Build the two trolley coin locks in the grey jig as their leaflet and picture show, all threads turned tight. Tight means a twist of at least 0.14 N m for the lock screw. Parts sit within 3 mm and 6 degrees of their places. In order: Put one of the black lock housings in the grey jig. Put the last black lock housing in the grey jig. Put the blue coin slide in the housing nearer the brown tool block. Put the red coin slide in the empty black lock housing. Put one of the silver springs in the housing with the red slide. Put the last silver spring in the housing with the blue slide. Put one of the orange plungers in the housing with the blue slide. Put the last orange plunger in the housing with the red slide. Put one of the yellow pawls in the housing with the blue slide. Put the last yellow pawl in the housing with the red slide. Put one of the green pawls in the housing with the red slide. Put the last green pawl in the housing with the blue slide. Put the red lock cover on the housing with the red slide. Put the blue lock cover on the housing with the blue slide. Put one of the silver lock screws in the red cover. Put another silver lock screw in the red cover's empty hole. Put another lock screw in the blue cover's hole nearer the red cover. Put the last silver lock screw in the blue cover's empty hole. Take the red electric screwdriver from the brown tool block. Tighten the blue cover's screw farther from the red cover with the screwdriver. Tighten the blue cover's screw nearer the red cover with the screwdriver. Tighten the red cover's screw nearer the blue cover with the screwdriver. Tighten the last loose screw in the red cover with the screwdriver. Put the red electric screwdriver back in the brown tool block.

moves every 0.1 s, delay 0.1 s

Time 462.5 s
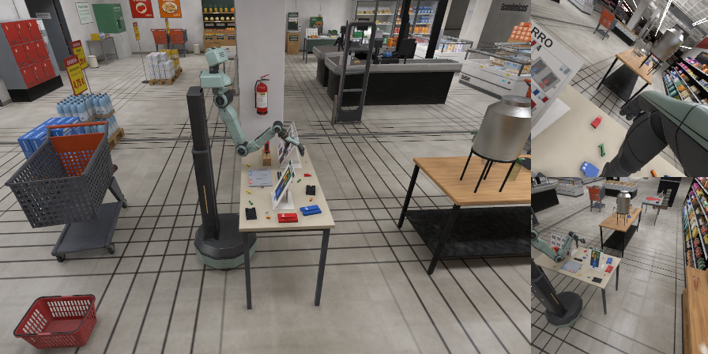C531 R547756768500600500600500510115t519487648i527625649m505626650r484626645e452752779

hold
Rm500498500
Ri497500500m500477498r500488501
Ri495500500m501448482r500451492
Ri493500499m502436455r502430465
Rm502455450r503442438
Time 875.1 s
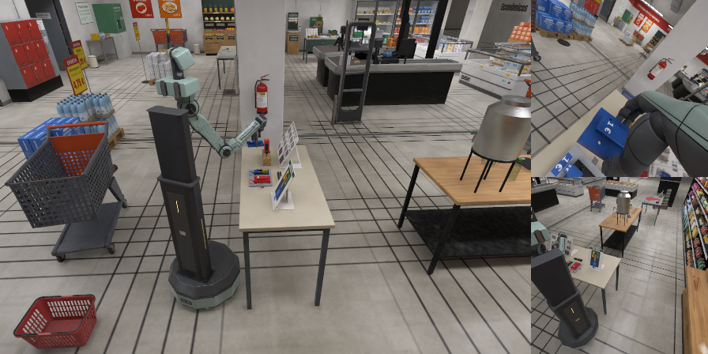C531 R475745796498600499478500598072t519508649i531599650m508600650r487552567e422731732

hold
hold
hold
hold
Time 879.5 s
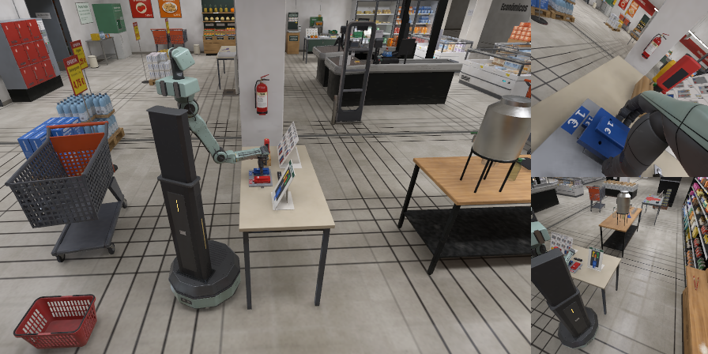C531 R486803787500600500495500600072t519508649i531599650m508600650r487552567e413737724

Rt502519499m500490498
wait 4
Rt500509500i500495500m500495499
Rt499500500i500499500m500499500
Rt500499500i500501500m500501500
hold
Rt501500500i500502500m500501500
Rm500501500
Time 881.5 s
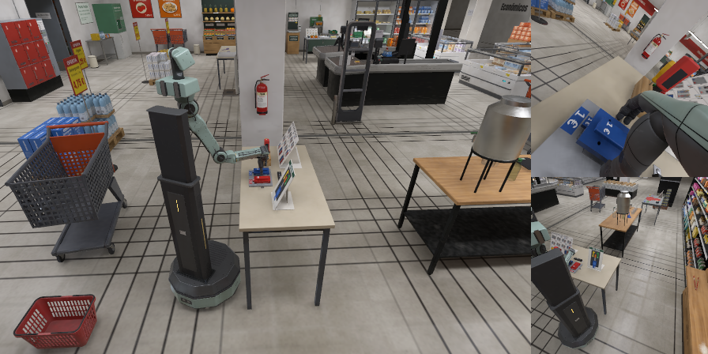C531 R486802787500600500495500600088t520502649i531609650m508610650r487548578e413737724

R500489499
R500491500
hold
hold
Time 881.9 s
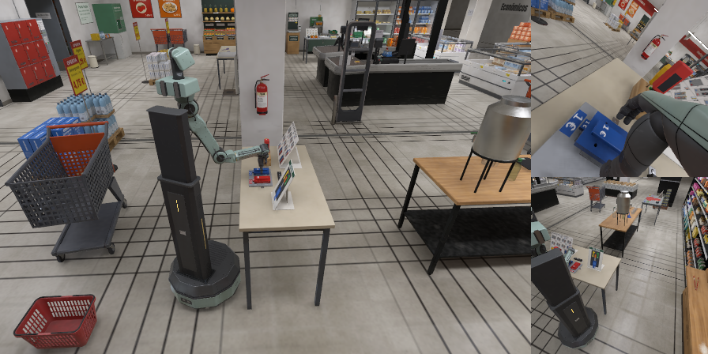C531 R486798786500600500495500600088t520502649i531609650m508610650r487548580e413737723

hold
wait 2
Rt500499500i499503500m500493499
Rt500494500i495508500m498473490
Rt500489500i493511500m499449464
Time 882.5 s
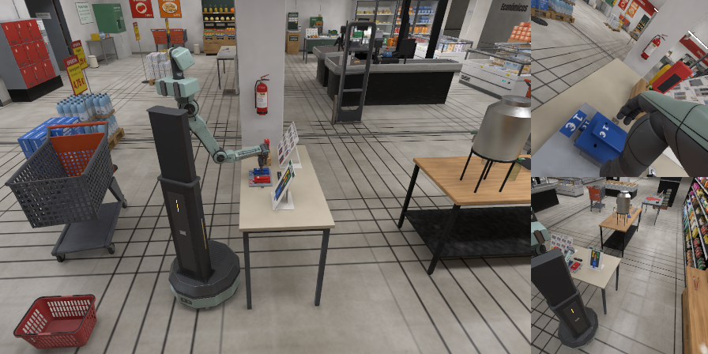C531 R486798786500600500495500600087t520500649i529613650m507599647r487548580e413737724

Rt500488499i493509500m500454447
Rt500492498i493507498
Rt500496499m501493480
Ri498503499m500498492
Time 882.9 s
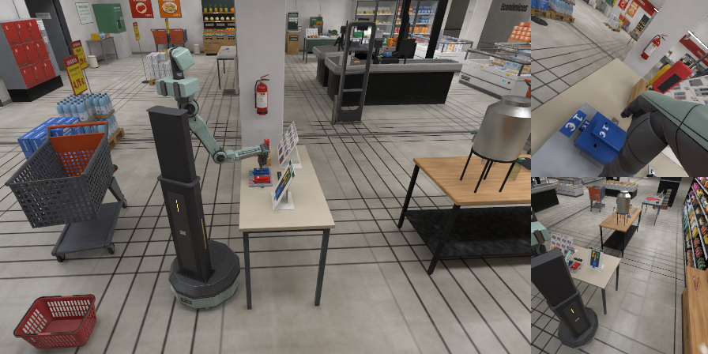C531 R486798786500600500495500600080t520488648i520622650m507553595r487548580e413737724

Rm500500495
hold
R500499500t500502501i500498501
R500497499500502500500t500505501i500494501
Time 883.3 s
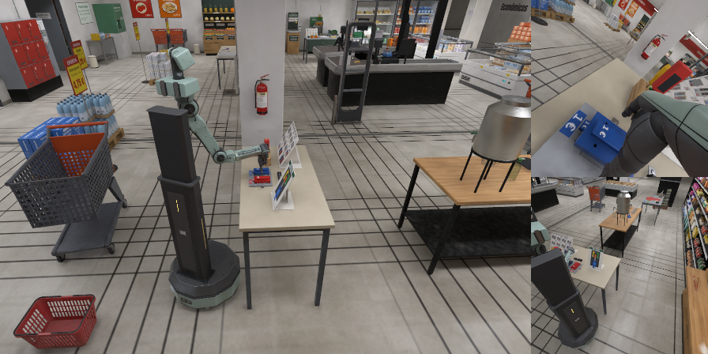C531 R486798786500600500495500600083t519487647i520625648m507553590r487548580e413737724

R501495499500505500500t500508501i500491501
R504494497500508500500t500510501i499491500
R507494495500511500500t500510500i500492499
R510496492500513500500i500492499
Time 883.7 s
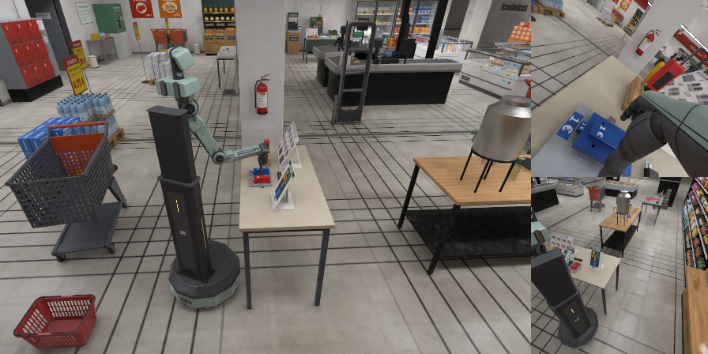C531 R487796785500600500505500600067t519496649i519612650m507553590r487548580e412738723

R512498490500515500500t500504498i500491500
R514499489500517500500t500503499i500490496
R514500489500518500500t500506500i500490490
R515500488500518499500t500508500i501491485
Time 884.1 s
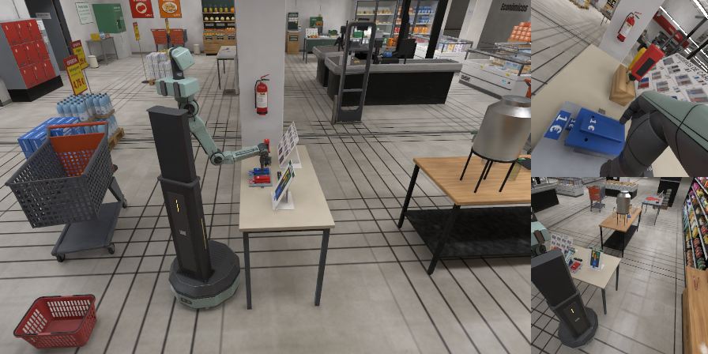C531 R494795780500600500532500595051t519505649i520597645m507553590r487548580e409739720

R515500488500518499500t500510494i502492485
R514500489500518500500t501511487i502491491
R514500489500518500500t502510482i502491496
R515500488499518499500t502509485i502490499
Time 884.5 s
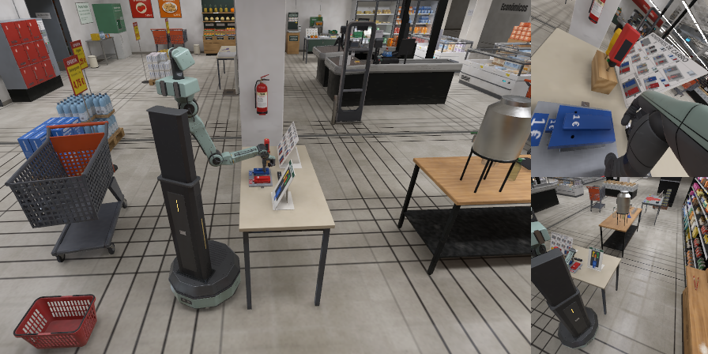C531 R500795776499600501554500584033t521517640i522587631m507553590r487548580e407740719

R515500488499517499500t501509492i501490500
R515499489500517499500t500510497i500495500
R515499489500518499500t500509500i500495500
R515500488500518500500
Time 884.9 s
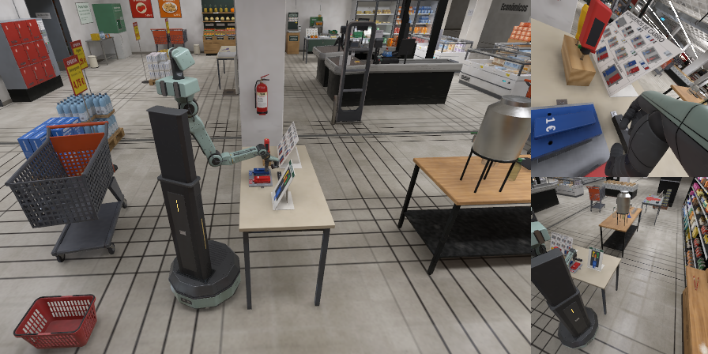C531 R507795771500600501575500566016t522529628i523577631m508553590r487548580e406740719

R515500488499518500500t500507500
R515500489499518499500t500498500
R514500489500518499500t501500498i501495498m500500498r500500498
R515500489500518500500t500499500i500499500m501500500r499500500
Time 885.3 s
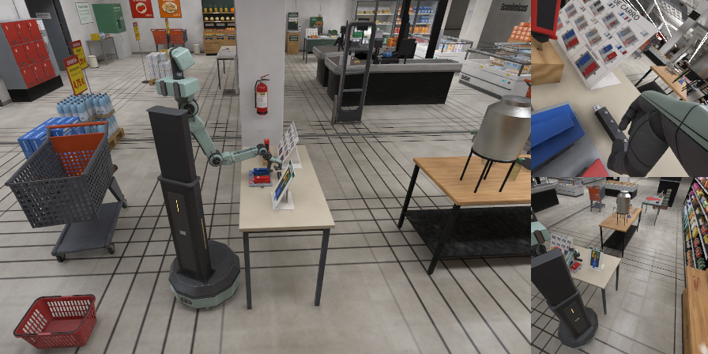C531 R513795765500600501590500543010t522534629i524574631m508553590r487548580e407740719

R515500489499518500500t500504500i500501500r500500501
R514501489499517500500t500504501m500500501r500500501
R512502490499515500500t500501500i500499500
R511504492499514500500t501503498i501495498m500500497r500500497
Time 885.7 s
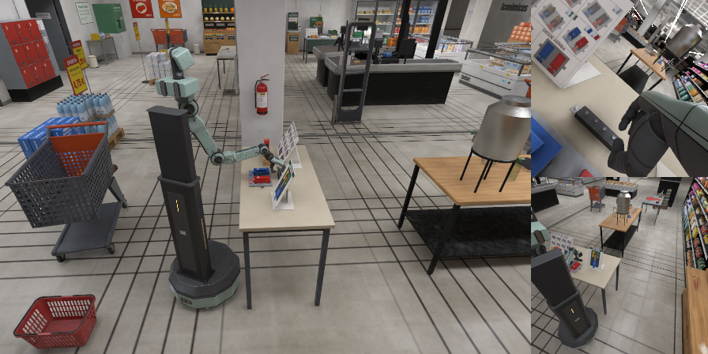C531 R520795760499600501599500517007t522537629i524574630m508553590r486548580e410739721

R509505493499513499500t500502500i500500501m499500500r501500500
R507506494499511499500t500503499i500499499m500500499r500500499
R504507496500509500500t499500501i499503501m500500502r500500501
R502507498500507500500
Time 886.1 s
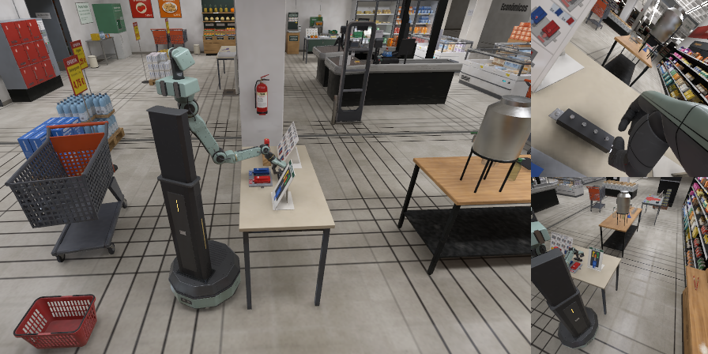C531 R524798757500600500600500497004t522539628i524572630m508553589r487548579e413737723

R501507499500506500500t500499501m500500501r500500501
R500507500
R500507500
hold
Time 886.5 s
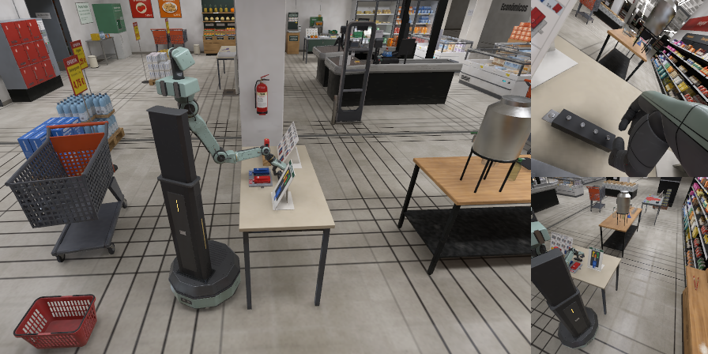C531 R524801757500600501600500492006t522538629i524574630m508553590r487548580e414737723

R500501500
hold
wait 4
R500503505
R501506508
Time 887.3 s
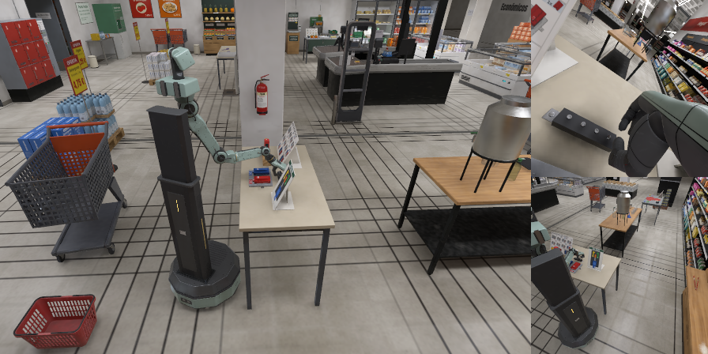C531 R524802757500600500600500492006t522538629i524574630m508553590r487548580e414737723

R501509506
R500512502
R500511500
R500507500
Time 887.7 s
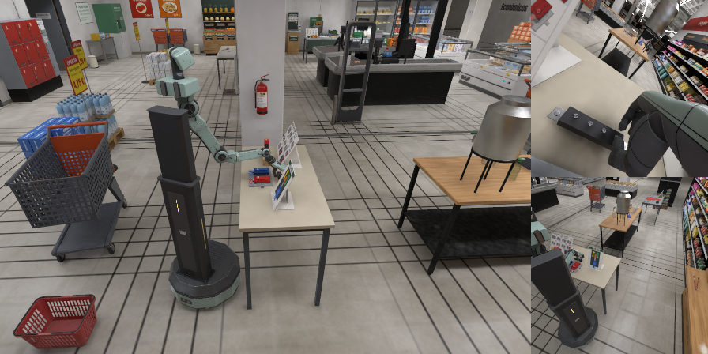C531 R524807760499600500600501492006t522538629i524574630m508553590r487548580e415736725

hold
hold
R500500500t500502500i500498500
Rt500506500i501495500
hold
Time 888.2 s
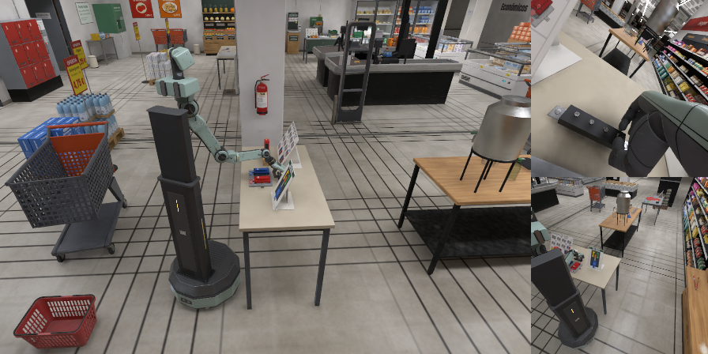C531 R524808760500600500600500492005t522539629i524574630m508553590r487548580e416736725

Ri501495500
Rt500503500i500495500
Rt500498500i500495500
Ri500495500
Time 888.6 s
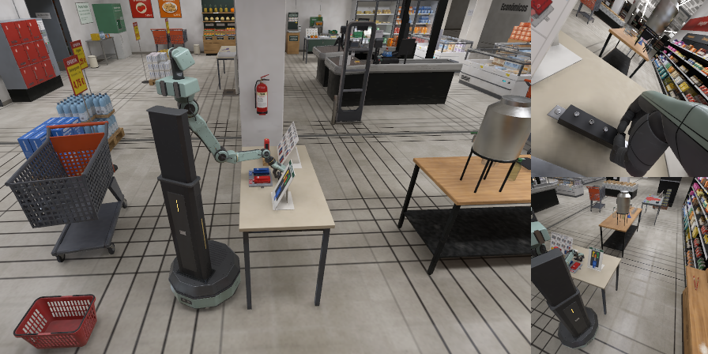C531 R524808760500600500600500492000t522544629i525567631m508553590r487548580e416736725

Rt500502499i500499499m500500499r500500499
Rt500505498i500500499m500500496r500500497
Rr500500496
Rt501504499i501497499m500500496
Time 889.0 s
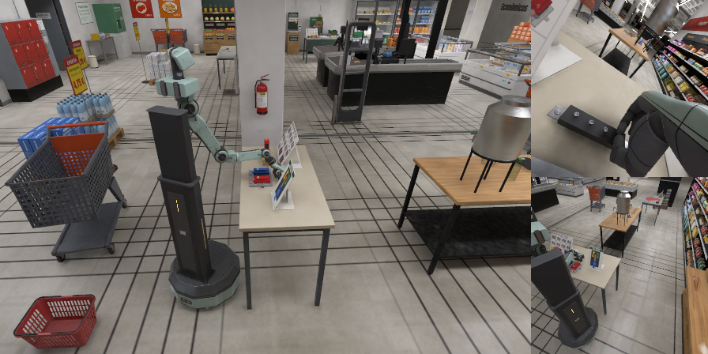C531 R524808760500600500600500492000t522544629i525566631m508553587r487548578e416736725

Rm500500496r500500497
Rm500500496r500500497
Rm500500496r500501497
hold
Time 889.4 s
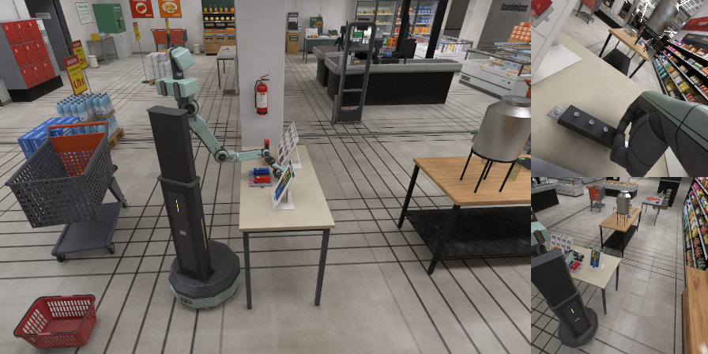C531 R524808759500600500600500492000t522544629i525566631m508553583r487548574e416736725

hold
R500500500r500501499
R500498500
R500497500
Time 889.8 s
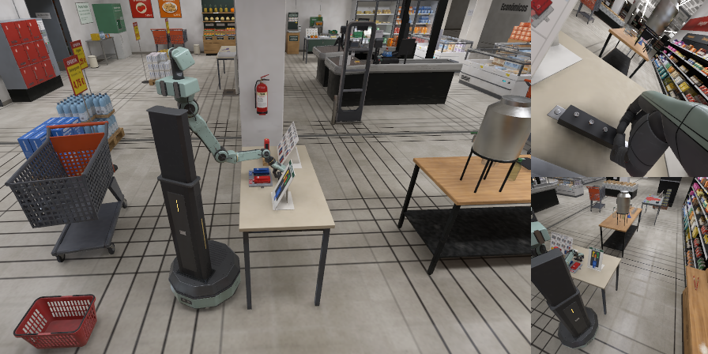C531 R524807759500600500600500492000t522544629i525566631m508553580r487550572e415736725

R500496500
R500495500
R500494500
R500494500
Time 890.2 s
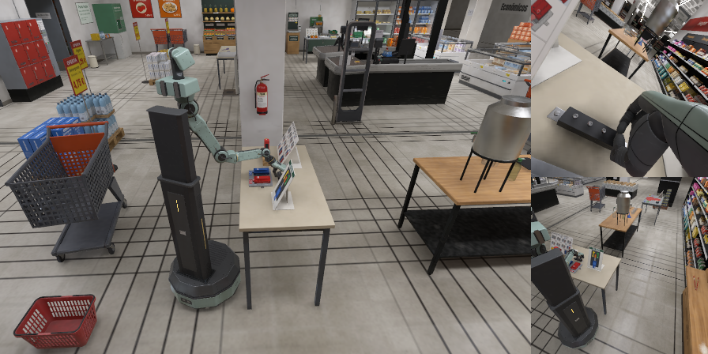C531 R524806759500600500600500492000t522544629i525566631m508553580r487550572e415736725

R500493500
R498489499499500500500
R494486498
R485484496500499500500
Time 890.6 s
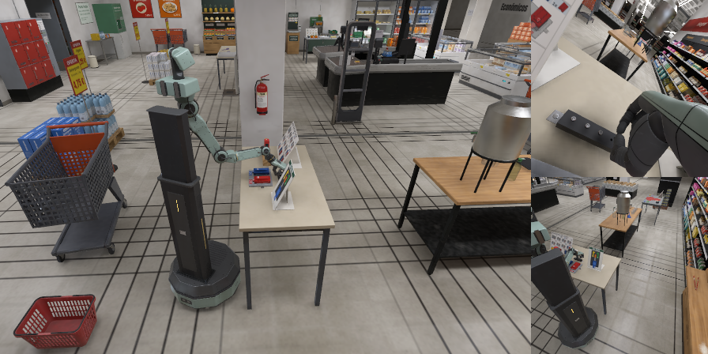C531 R523801759500600500600500492000t522545629i525565631m508553580r487550572e413737724

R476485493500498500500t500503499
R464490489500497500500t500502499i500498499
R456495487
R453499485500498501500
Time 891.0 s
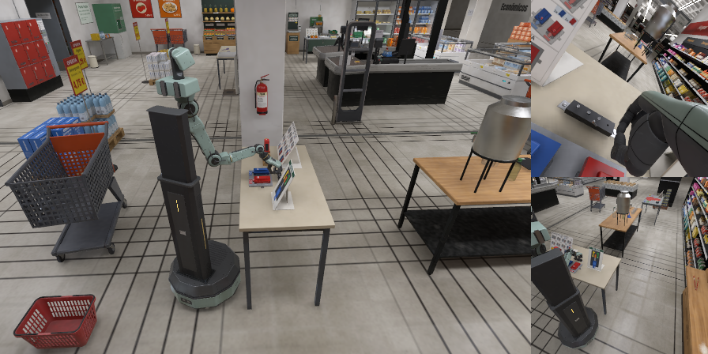C531 R509796754501600500600499495000t523547628i525563630m508553580r487550572e399742718

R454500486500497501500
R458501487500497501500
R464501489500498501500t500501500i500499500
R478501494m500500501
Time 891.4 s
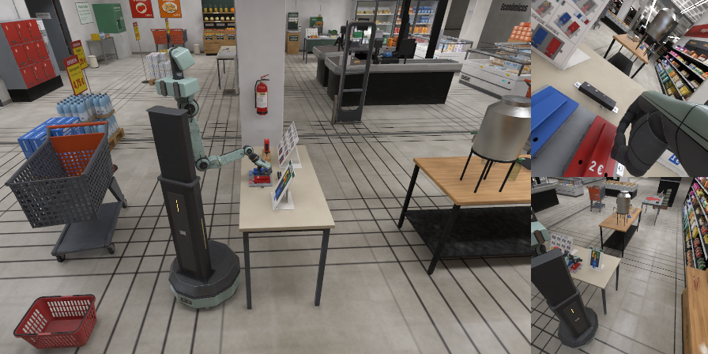C531 R490796748500600500600500499000t523547628i525563630m508553580r487550572e381745710

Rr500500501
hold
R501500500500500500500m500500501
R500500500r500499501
